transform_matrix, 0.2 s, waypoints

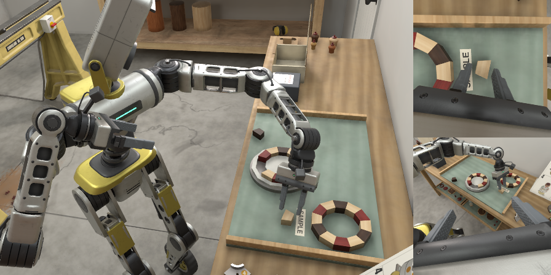R 302 -85 363, 33 79 -53, 95 -26 20, 110. L 573 186 63, 12 -42 -90, -96 -28 0, 40. Base. Camera 945 -462 925, -57 53 -63, 72 69 -7
right matrix: -0.016 0.945 0.326 0.302 0.560 -0.262 0.786 -0.085 0.828 0.195 -0.525 0.363; gripper: 0.110
left matrix: 0.247 -0.961 0.123 0.573 -0.862 -0.276 -0.424 0.186 0.442 -0.001 -0.897 0.063; gripper: 0.040
base: 0.000 0.000 0.000

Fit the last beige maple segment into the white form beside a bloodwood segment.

left matrix: 0.256 -0.958 0.127 0.574 -0.863 -0.286 -0.418 0.185 0.436 -0.003 -0.900 0.058
